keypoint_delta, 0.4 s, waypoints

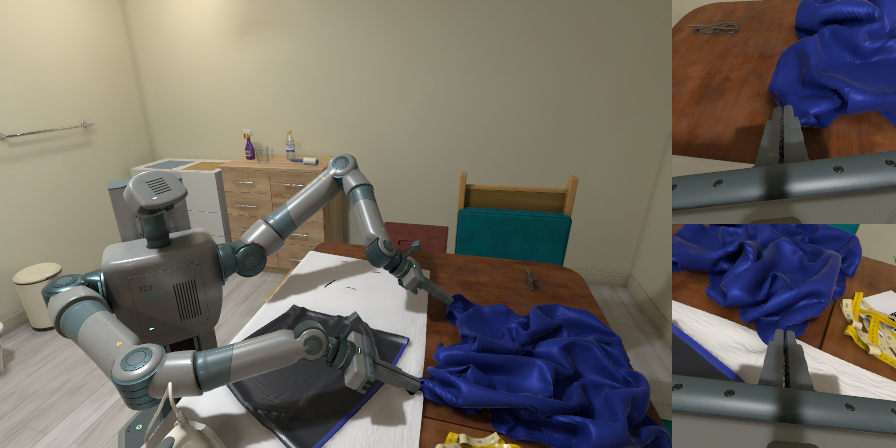R 148 654 668, 86 51 1, 1 0 -100, 3. L 313 645 990, 78 62 -3, -4 0 -100, 2. Camera 1446, -1 36 93, 100 4 0

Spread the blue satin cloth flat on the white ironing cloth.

R492482500497505493496505502 L485513498508493475503493546
